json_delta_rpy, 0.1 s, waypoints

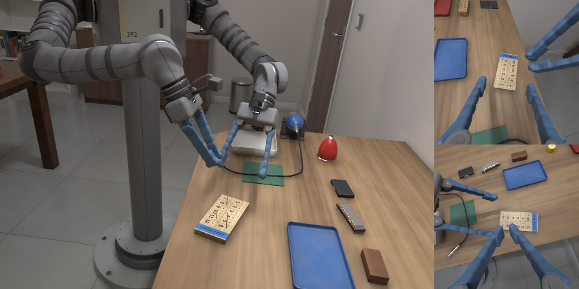R 700 -26 939, 32 39 -86, 77 -64 0, 13. L 704 51 899, 41 -53 -74, -79 -61 0, 96. Camera 1280 -342 1303, -78 44 -45, 46 89 6

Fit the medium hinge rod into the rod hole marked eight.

{"done": true}
